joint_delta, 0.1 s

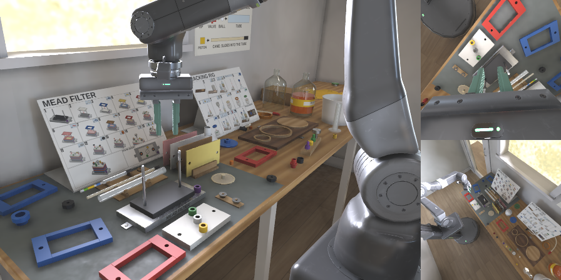R joints -27 25 86 0 69 64, 494 149 278, 0 0 -100, 60 80 0, 26. Torso joints 445. Base. Camera -48 597 522, 63 -69 -36, -73 -68 3

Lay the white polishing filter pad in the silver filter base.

R574541463500496536500
